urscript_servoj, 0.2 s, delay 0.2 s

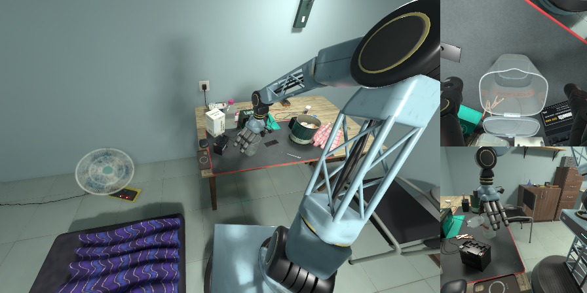R joints 27 26 37 113 -21 48 -107, 646 28 862, 0 0 -100, -63 78 0, 152, tips 0 -89 177, 30 120 161, 0 89 178, -30 116 164. Torso joints 347. Base. Head 2 48. Camera 19 206 1496, 67 2 -74, 3 -100 0
servoj([0.4744, 0.4606, 0.6462, 1.9644, -0.3719, 0.8323, -1.8740])
rq_move(0)
set_thumb([0.000, -0.089, 0.177])
set_index([0.030, 0.120, 0.161])
set_middle([0.000, 0.089, 0.178])
set_ring([-0.030, 0.116, 0.164])
set_torso([0.347])
set_base([0.000, 0.000, 0.0000])
set_head([0.0339, 0.8392])

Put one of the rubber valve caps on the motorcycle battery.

servoj([0.4764, 0.4566, 0.6485, 1.9627, -0.3686, 0.8371, -1.8765])
set_thumb([0.000, -0.091, 0.175])
set_index([0.030, 0.124, 0.157])
set_ring([-0.030, 0.125, 0.157])
set_base([0.000, 0.000, 0.0002])
set_head([0.0353, 0.8392])
